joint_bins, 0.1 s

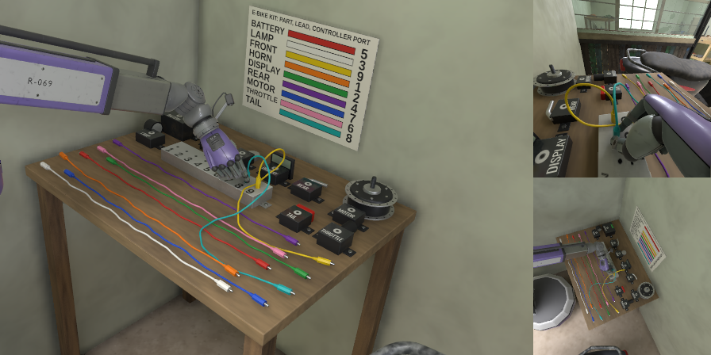R joints -9 71 132 -48 -73 149, 697 -48 54, 52 -17 -84, -37 -93 -4, 0, tips 17 37 123, 16 62 122, 7 33 71, -8 29 64, -17 31 56. Torso joints 697. Base. Camera -42 -892 663, 61 63 -48, 75 -66 9

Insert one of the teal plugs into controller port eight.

127 130 121 129 126 127 0 128 129 128 128 128 128 128 128 128 128 128 128 128 128 128 128 128 128 128
